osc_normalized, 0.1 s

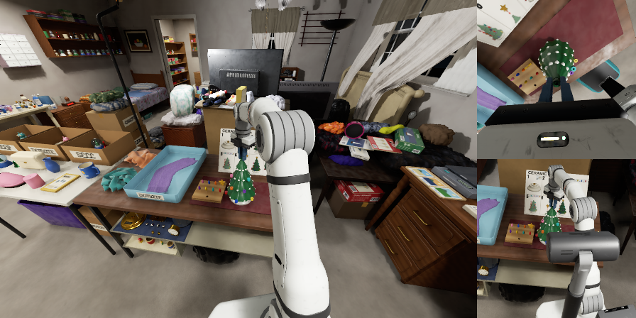R 645 28 281, -1 0 -100, -76 -65 1, 15. Camera 10 138 715, 81 -12 -57, -14 -99 0

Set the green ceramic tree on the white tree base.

[0.000, 0.000, 0.000, 0.000, 0.000, 0.000, 0.46]
